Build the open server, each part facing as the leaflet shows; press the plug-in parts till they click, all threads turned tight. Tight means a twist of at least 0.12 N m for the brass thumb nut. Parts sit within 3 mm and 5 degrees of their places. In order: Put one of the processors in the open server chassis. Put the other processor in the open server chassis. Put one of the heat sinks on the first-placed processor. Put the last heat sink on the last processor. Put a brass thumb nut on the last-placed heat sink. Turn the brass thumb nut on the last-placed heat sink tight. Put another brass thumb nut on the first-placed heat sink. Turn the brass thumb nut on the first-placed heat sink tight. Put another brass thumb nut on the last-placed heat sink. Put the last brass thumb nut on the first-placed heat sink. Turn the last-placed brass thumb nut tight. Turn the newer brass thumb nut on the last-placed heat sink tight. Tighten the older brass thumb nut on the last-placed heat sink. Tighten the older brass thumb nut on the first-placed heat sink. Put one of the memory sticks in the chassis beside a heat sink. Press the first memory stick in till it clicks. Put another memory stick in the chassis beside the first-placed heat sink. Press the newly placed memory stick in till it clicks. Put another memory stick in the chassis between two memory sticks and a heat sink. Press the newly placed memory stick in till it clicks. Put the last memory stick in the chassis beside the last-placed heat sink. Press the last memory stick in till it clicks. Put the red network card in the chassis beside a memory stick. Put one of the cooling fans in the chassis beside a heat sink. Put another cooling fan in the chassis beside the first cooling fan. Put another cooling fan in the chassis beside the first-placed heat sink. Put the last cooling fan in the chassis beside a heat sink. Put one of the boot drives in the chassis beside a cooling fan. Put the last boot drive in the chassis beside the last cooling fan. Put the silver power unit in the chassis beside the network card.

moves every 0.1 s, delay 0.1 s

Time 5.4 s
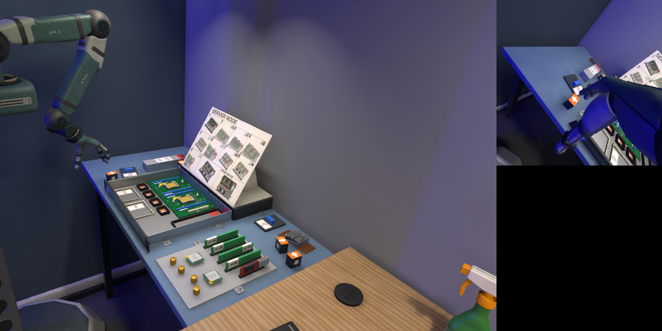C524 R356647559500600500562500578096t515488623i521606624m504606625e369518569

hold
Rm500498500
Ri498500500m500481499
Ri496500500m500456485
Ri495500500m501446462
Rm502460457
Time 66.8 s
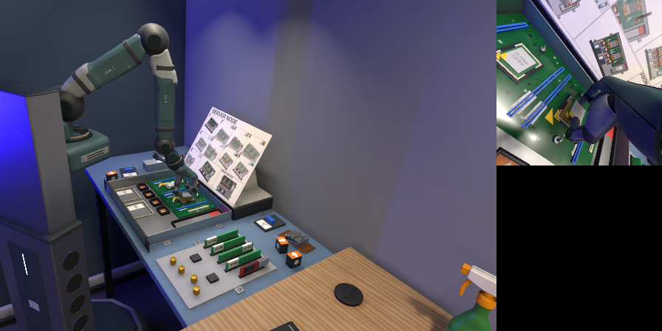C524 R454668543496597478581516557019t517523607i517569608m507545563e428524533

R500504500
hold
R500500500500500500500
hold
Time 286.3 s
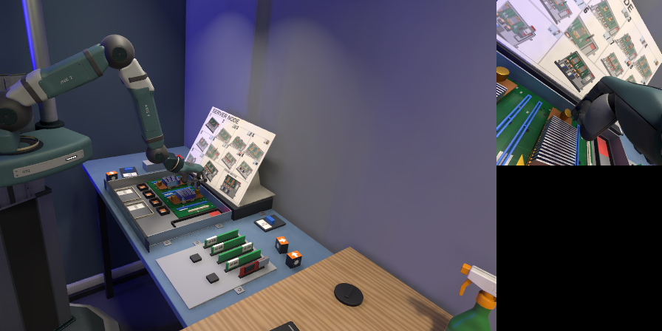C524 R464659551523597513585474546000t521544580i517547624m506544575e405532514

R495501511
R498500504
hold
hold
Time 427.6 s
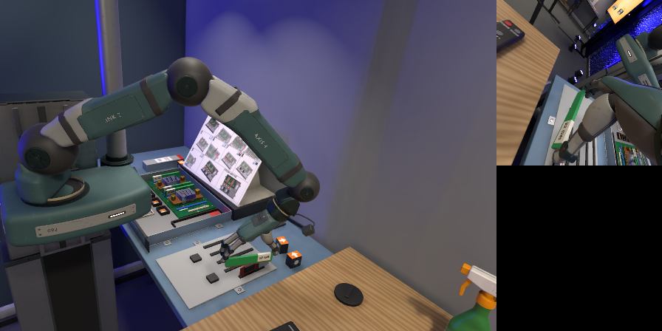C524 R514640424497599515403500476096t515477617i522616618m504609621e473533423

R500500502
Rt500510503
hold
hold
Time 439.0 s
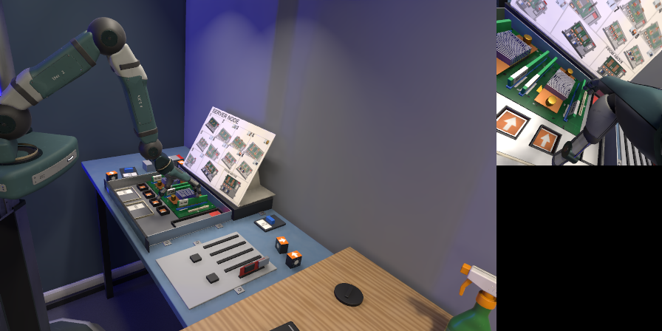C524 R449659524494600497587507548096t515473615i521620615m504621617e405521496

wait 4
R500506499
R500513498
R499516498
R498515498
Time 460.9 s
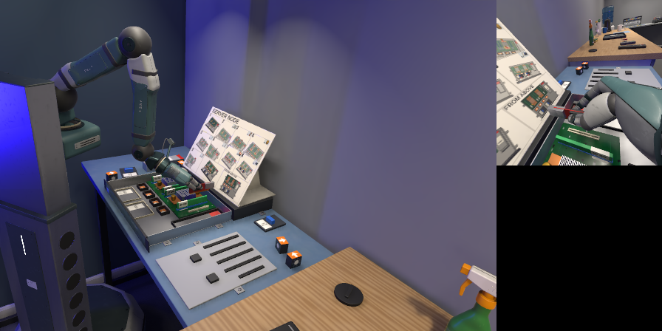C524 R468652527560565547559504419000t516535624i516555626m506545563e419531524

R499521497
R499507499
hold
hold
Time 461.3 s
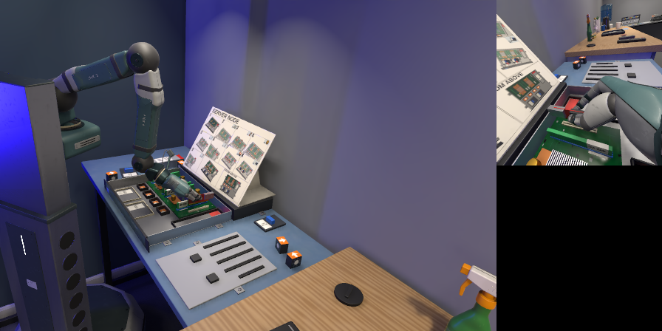C524 R468658526560565546558504419000t516535624i516555626m506545563e422537523

hold
Rt500508498
hold
hold
hold
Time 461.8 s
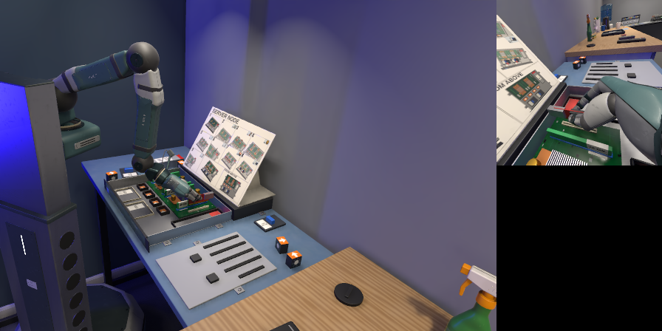C524 R468658526560565546558504419000t515535624i516555626m506545563e422537523

R500504500499500499500
R499508500499499499500
R500507499
R500504499499500500500
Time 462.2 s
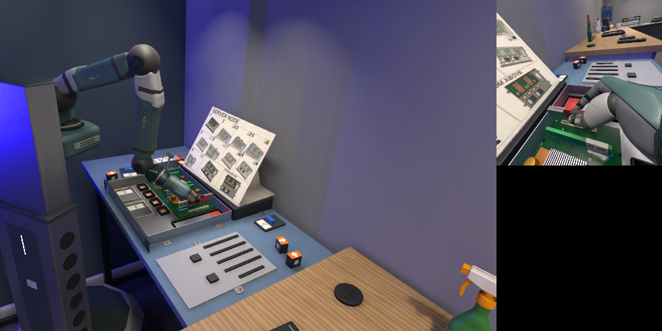C524 R468660526560565546559503419000t515535624i516555626m506545563e423539523

R500505500
R499506501
R500505501
R500502500
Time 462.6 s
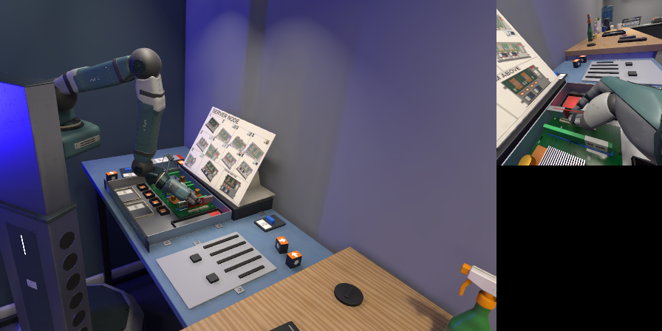C524 R468662526560566546559502419000t515535624i516555626m506545563e424542523

hold
hold
hold
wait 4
R500501500502501500500
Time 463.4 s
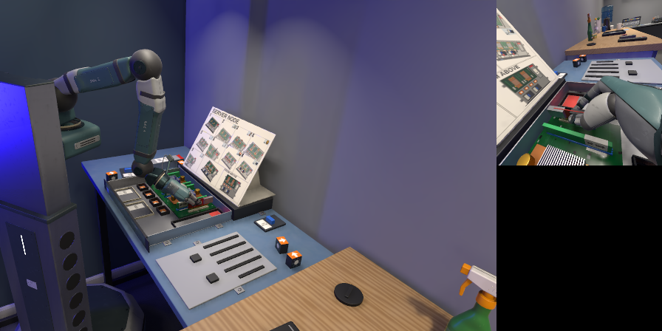C524 R468662526560566546559502419000t515535624i516555626m506545563e424542523

R500502500504502500500
R500503500503502500500
R500503500
R500503500
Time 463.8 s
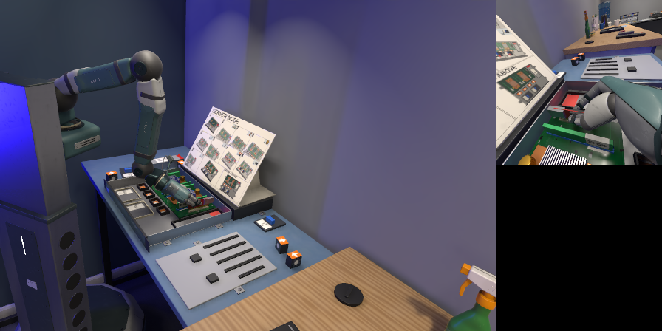C524 R468663526561564547557505418000t515535624i516555626m506545563e425543523

R500504500
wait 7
Rt501513496i502487495m500500501
Rt501517494i503483493
R499506500i503483492
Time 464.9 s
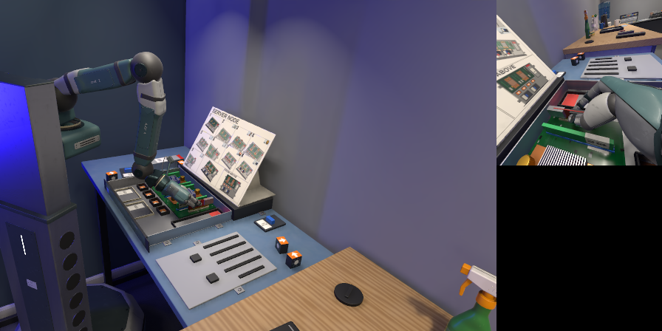C524 R468664526561564547557505418000t516535624i517555625m506545563e425544523

R498510500t501518493i503481492m500500499
R498512500i503482492
R497515500
R497517500
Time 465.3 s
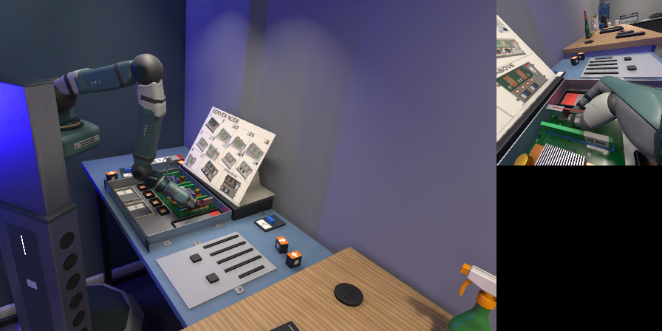C524 R468665526562563546557504418000t517535624i516554625m506545562e426546523

R497518500
R496518500
hold
hold
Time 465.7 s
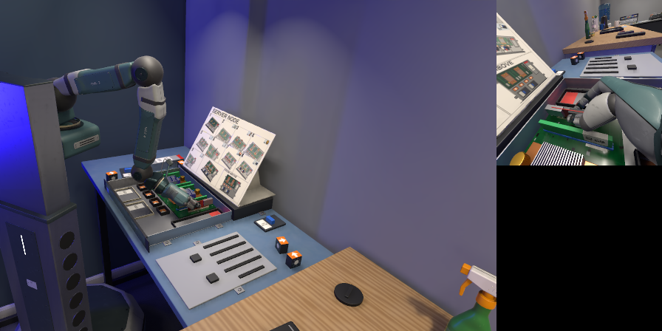C524 R468666526562564546557504418001t518533624i517552624m507546560e426547522

R502501500500500500500
hold
hold
hold
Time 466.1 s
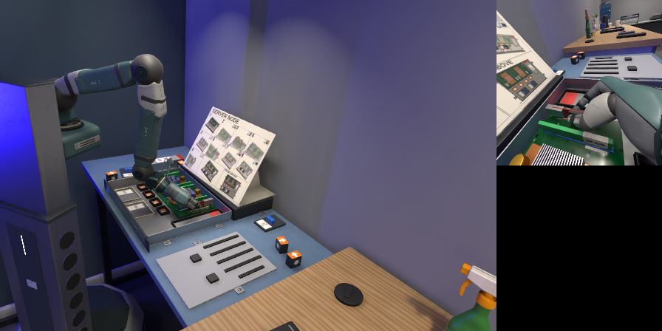C524 R468666525561565546557504418000t517533624i517553625m507545562e425546522

hold
R500502500t501520493i503484493
R500501500
Rt501515495i502488495
R500500500t500505499i500496499
R500499500t500499500i499501500
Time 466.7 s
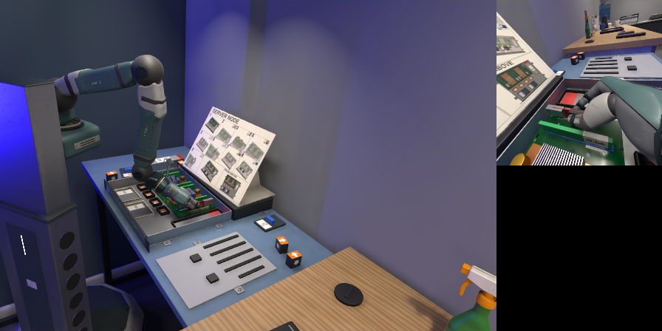C524 R468666526561564546557504418001t517533624i517554625m506545562e426546522

R501498500t500496500i499502500
R501496500t500495500i499504499
R500490500t499494500i499510500m500498503
R499484500t499497500m500499503
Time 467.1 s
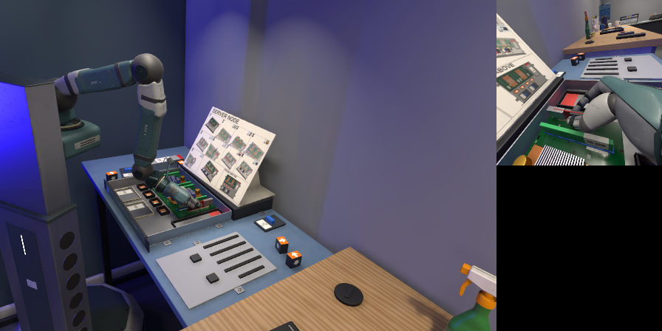C524 R468663526562564546557504418009t516528625i516559625m506544563e425543523

R499482500t499500500m500499507
R500483500m500500505
R500490500m500500503
Rm500500502
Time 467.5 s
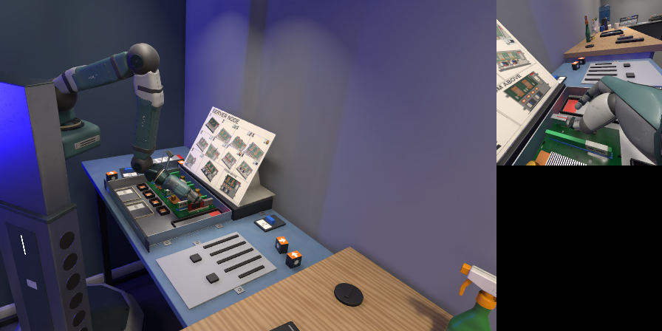C524 R468657525562564546557504418012t516528625i515565625m507543569e422537523

Rm500500502
Rm500500502
Rm500500502
Rm500500502
Rm500500502
Rm500500502
R500499500
hold
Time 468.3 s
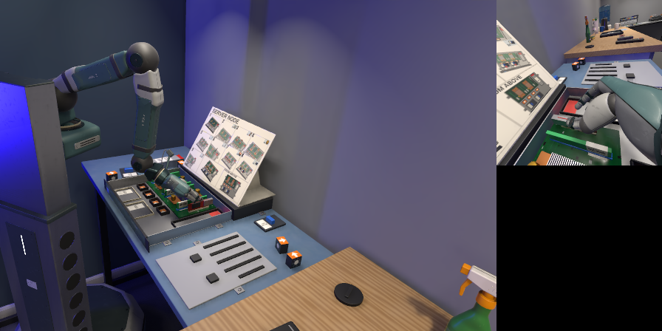C524 R468657525562564546557504418011t516528625i515565625m507543573e422537523

R500497501t500494500i500506500
R499485501t500491500i500509500
R498469503499498501500
R495459511496495502500
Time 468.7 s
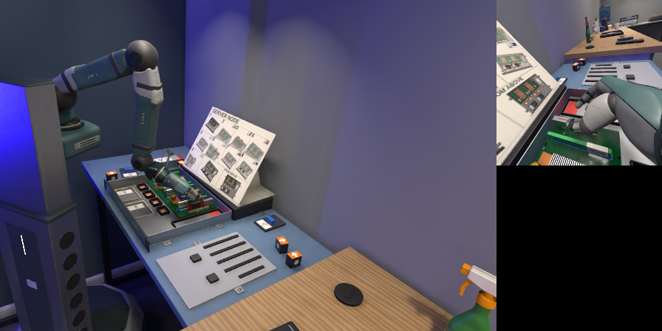C524 R468652526561564546557504418021t515521625i515572625m507543574e418529524

R492457519493491503500
R492469526491488504500
R493483531490486505500
R494493534490484505500
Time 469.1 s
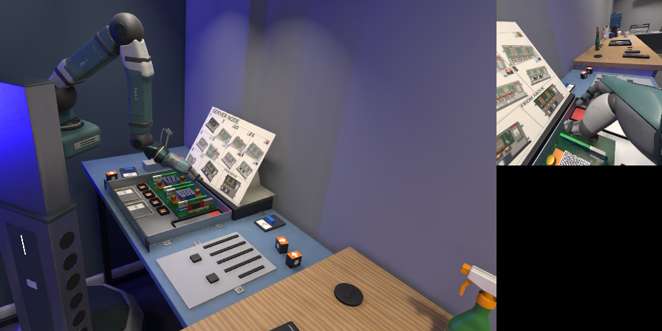C524 R464638534551572547568499427024t515519625i515574625m507543574e406514530

R492497536490484505500
R490499537490483504500
R489499538491483503500
R488499539492483503500
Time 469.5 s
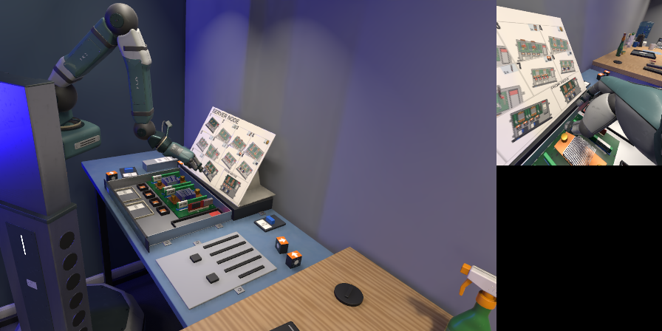C524 R461637549534582545584494446025t515519625i515574625m507543574e402510538

R487499540492483502500
R484499540492483502500
R483499540492482502500
R481499539492482502500
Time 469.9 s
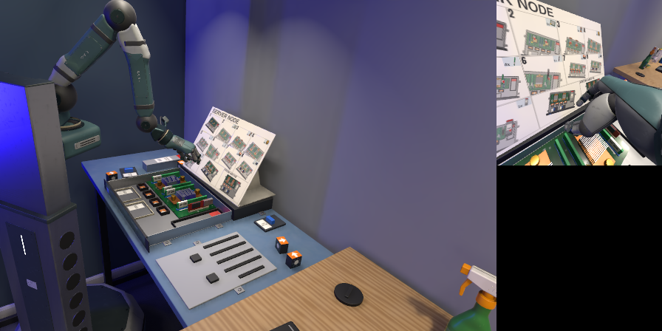C524 R454637565520589541595492470025t515519625i515574625m507543574e397507546

R480500538492482501500
R478500537493483501500
R477499535493483501500
R476499533492482500500
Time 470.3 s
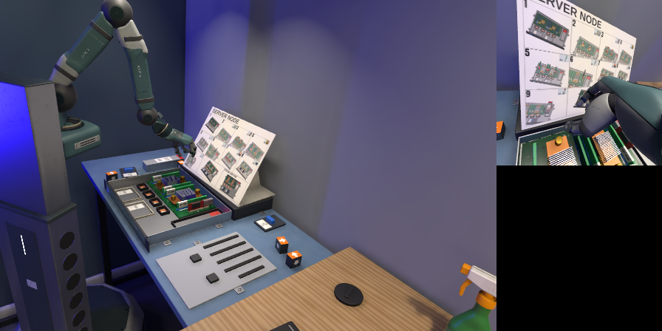C524 R446637580508594534600492497025t515519625i515574625m507543574e392505553

R476499531492482500500
R476500528492483500500
R476500527492483500500
R482501529492483500500
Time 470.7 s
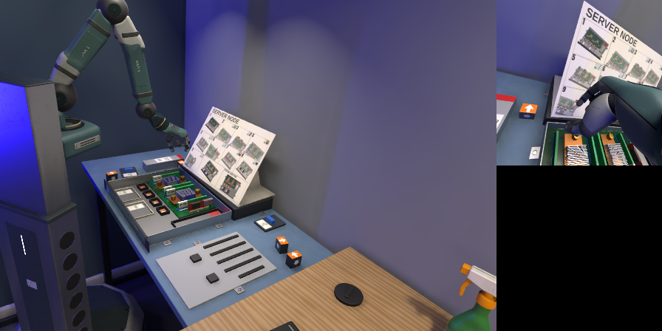C524 R435637593500598522596494527025t515519625i515574625m507543574e387503558

R490503532492483499500
R500510539492483499500
R507519544492483499500
R509532540493486499500
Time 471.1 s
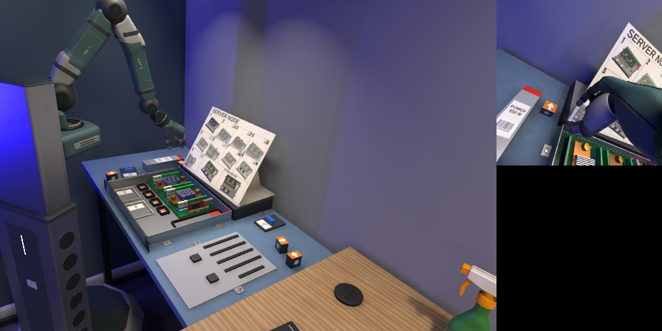C524 R435641608497600509586498551025t515519625i515574625m507543574e388508566

R507542531495490499500
R503544519498494499500
R501538509500497499500
R500522502
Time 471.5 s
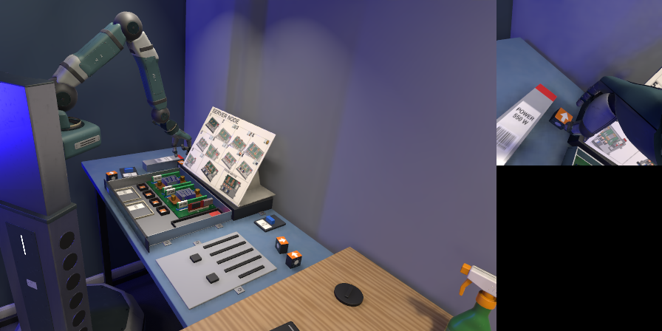C524 R437657617497600503580500560025t515519625i515574625m507543574e398522578

R500507500500500500500
hold
hold
R500500500
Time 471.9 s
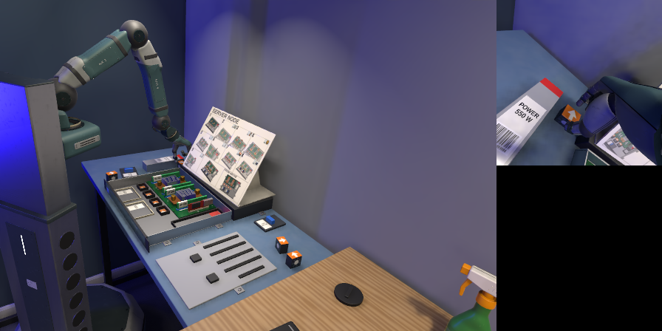C524 R437660617497600503580500560025t515519625i515574625m507543574e399524578

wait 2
R500504500
R500508500
R500510500
R500510500
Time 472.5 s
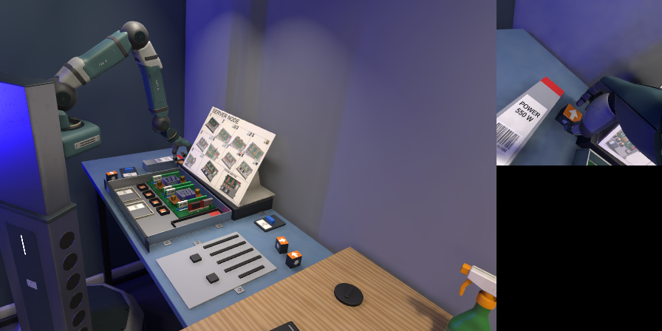C524 R437663617497600503580500560025t515519625i515574625m507543574e400526580

R500506500
hold
hold
R500500500t500507500i500495500
hold
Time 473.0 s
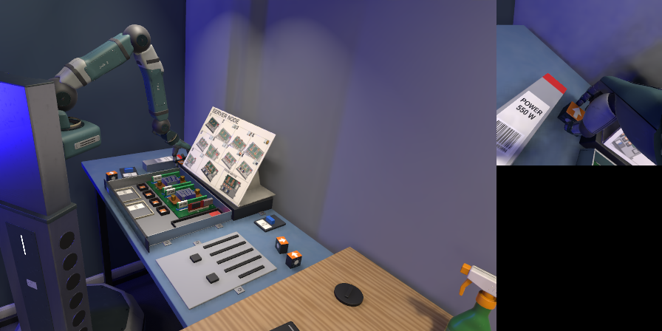C524 R437665617497600503580500560023t515520625i515573625m507543574e401527580

Rt500506500i500495500
Rt500505500i500495500
Rt500505500i500495500
Rt500505500i500495500
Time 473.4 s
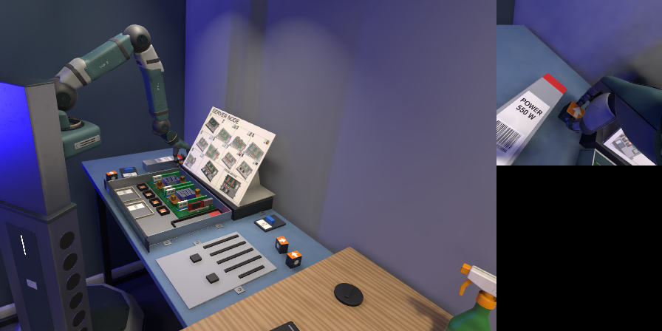C524 R437665617497600503580500560013t516527625i515567626m507543574e401527580

Rt500508498i501492498m500500499
Rt501516495i502484495m500500497
Rt502523492i504478492
R500498500t502523492m500500497
R500493500t502524492i503477492m500500497
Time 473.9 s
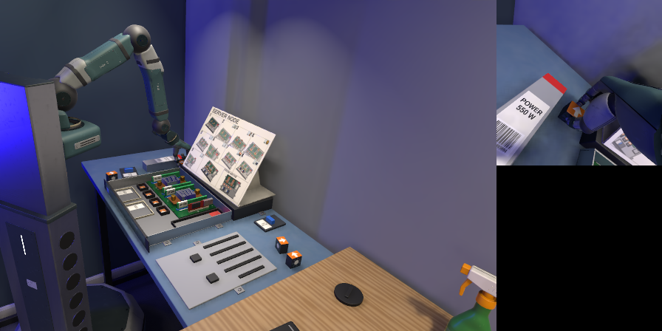C524 R437665617497600503580500560010t515529624i517566625m507543571e400527580

R500481499m500500497
R499468498m500500497
R497457495
R495452490500501500500m500500497
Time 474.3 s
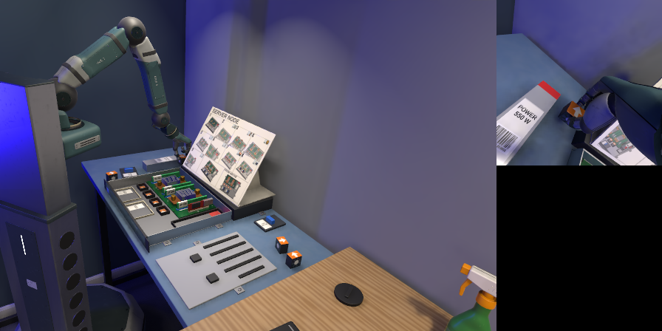C524 R436650615498600503580500560011t515529624i515566625m507543567e394517575

R491454481500502500500
R487462471500503500500m500500497
R492477461500506500500
R501493456500509501500
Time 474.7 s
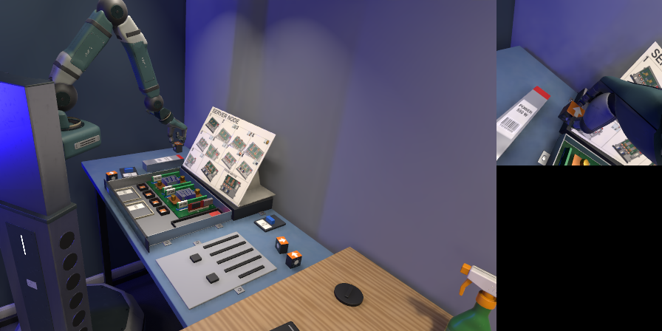C524 R432636602498600504584499554011t515529624i515566625m507543564e384503562

R514508460499511501500m500502499
R523519467499510500500
R518529480499507500500
R509531491
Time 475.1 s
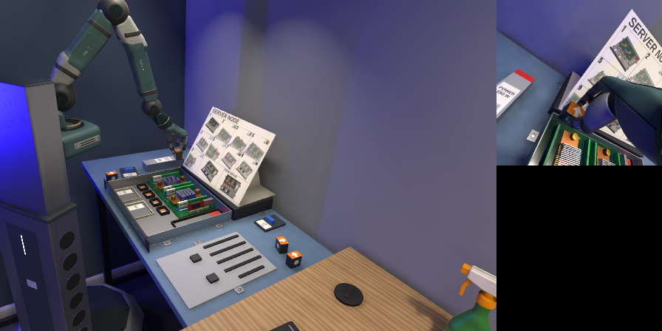C524 R438643591498600504590500544011t515529624i515566625m507545563e392507560

R503521496
hold
hold
hold
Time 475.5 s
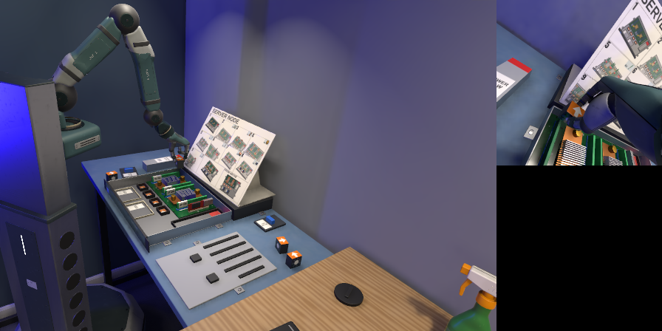C524 R439649590498600504590500543011t515529624i515566625m507545563e396511562

hold
hold
hold
B500500503
B500500511
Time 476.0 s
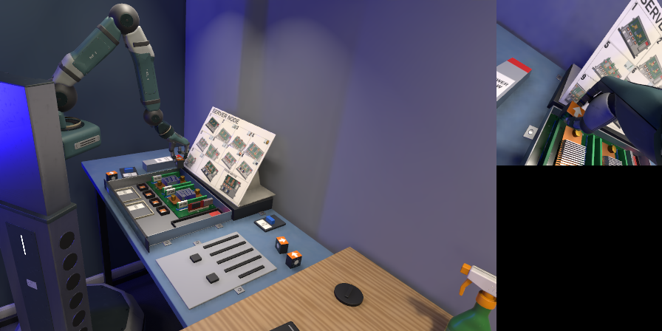C524 R439649590498600504590500543011t515529624i515566625m507545563e396511562

B500500522
R499500501 B500500534
B500500544
B500500554
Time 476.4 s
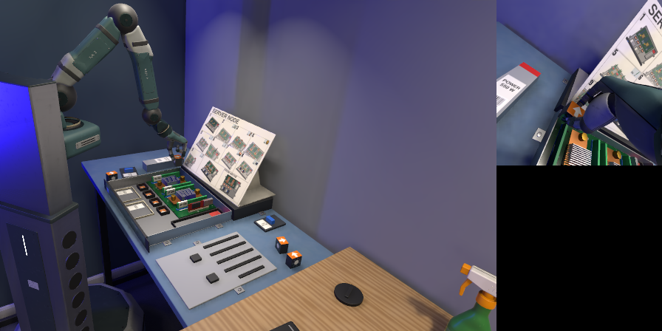C524 R433649598498600504587500550011t515529624i515566625m507545563e392511567

B500500562
B500500569
B500500574
R499500501 B500500577
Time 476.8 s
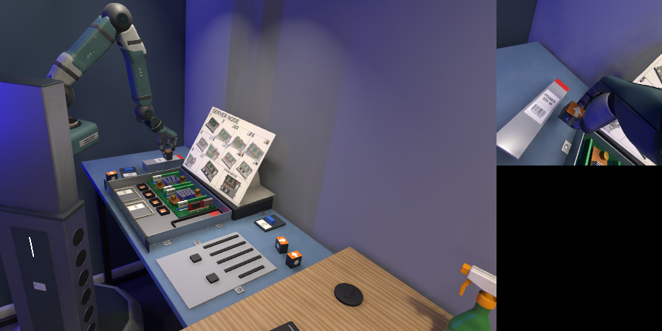C524 R417649614497600503576500565011t515529624i515566625m507545563e382511576

B500500578
B499500579
R500499500 B499500577
B500500574
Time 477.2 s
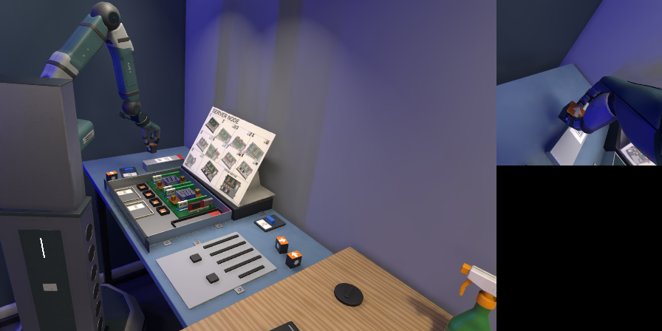C524 R393649629496600502558500581011t515529624i515566625m507545563e368511584

R500500500500500500500 B500500569
B500500562
B499500554
B499500544
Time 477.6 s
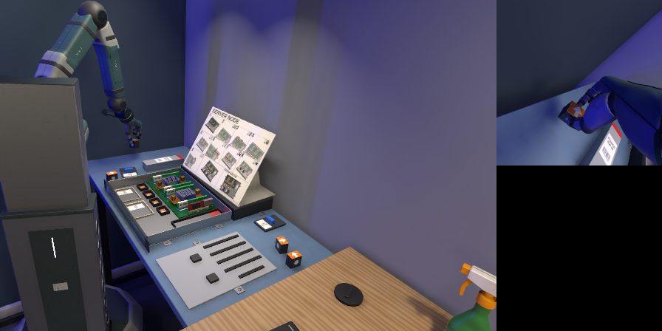C524 R368649638496600501539500592011t515529624i515566625m507545563e355511588

R500499500 B500500534
R501499500 B500500522
B500500510
B496500499
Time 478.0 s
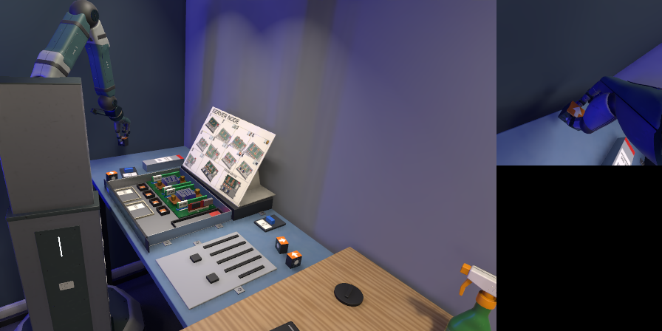C524 R360649639496600501533500595011t515529624i515566625m507545563e350511589

B488500489
R501500499 B476501480
B465501472
B456501465
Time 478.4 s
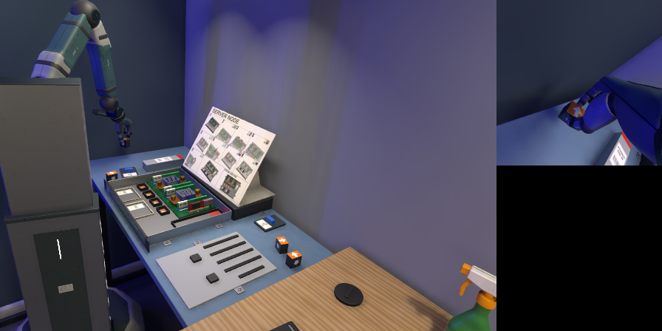C524 R371649630496600501538500592011t515529624i515566625m507545563e358511580

B448502458
B441503450
R501499499501501500500 B437503447
B434503445
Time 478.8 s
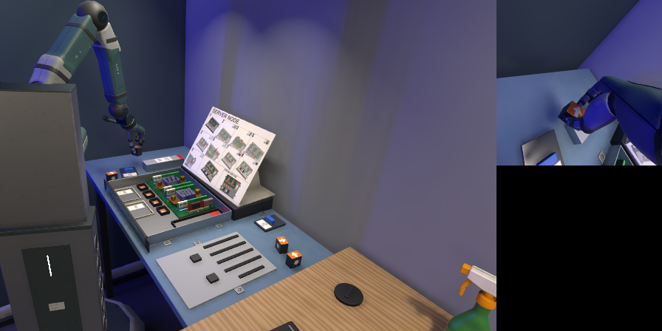C524 R391649606496600502549500587011t515529624i515566625m507545563e375511554

R500500499500500500500 B433503443
B434504443
B436503446
B441503452
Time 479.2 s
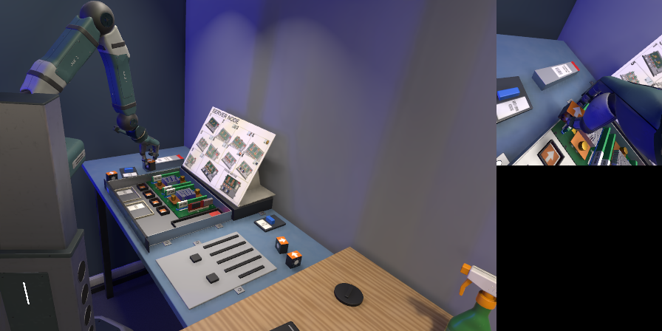C524 R417649564497600503565500576011t515529624i515566625m507545563e390511521

B448502456
R500500501 B456502462
R500500502t504524492 B466501471
B476501480
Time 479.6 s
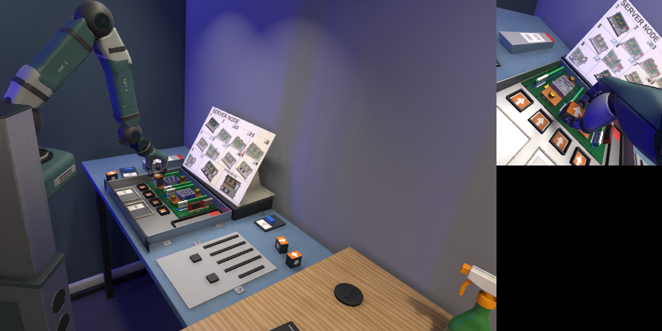C524 R428649539497600503573500568011t515529624i515566625m507545563e396511497

B488501489
R499501502
hold
R500500500
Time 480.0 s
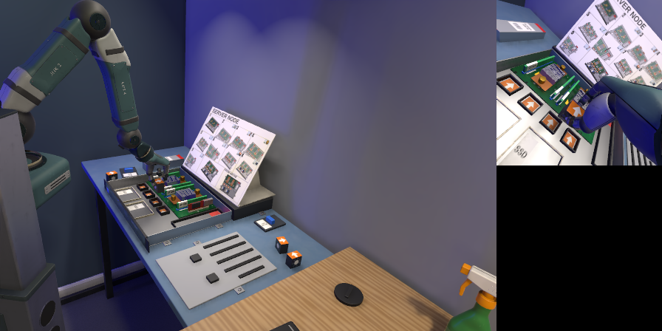C524 R429649533497600503574500567011t517529624i515566625m507545563e397511493

hold
hold
Rt501523492
hold
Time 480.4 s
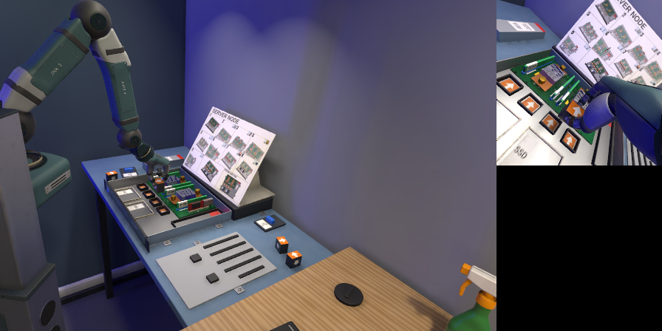C524 R430649532497600503575500567011t517529624i515566625m507545563e397511493

hold
R504505493500502500500
R508512486500503500500
R512518480499504499500
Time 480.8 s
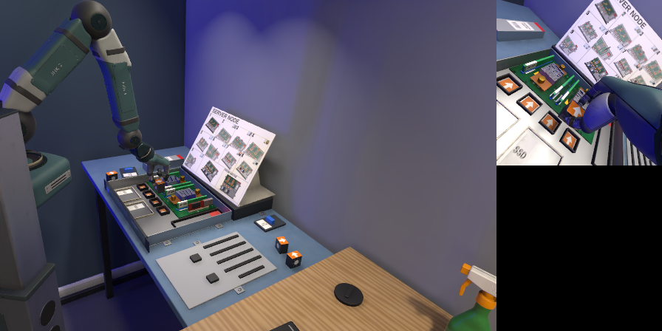C524 R431651529497600503576500565011t516529624i515566625m507545563e400513493

R514520477499505499500
R513518479499505499500
R511514483499505499500
R506508489
